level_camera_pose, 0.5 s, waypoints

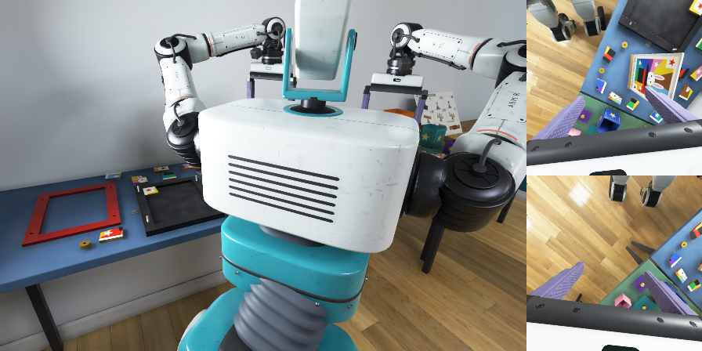R 372 226 822, 0 100 0, -90 0 44, 128. L 28 214 941, 0 100 0, -90 0 44, 128. Base. Camera 1323, 1 42 91, 100 -3 0
R593556455500600500410500544128 L507553485500600500410500544128 B500500500

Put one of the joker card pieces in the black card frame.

R593556456500600500410500544128 B602500500
